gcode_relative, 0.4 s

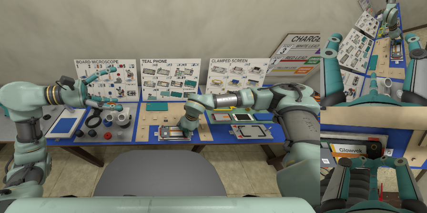R 399 -147 38, 0 0 -100, -44 -90 0, 0, tips 0 -6 132, 6 2 132, -5 3 132. L 406 169 331, 36 -90 -26, -92 -38 3, 142, tips 0 82 147, 71 -41 147, -71 -41 147. Base. Head 0 49. Camera 104 1 599, 66 0 -75, 0 -100 0

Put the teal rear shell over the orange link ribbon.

T1 G91 G1 X-0.5 Y0.4 Z9.2 A0.0 B0.0 C0.0 S26.4
T2 G91 G1 X-1.0 Y-0.1 Z0.4
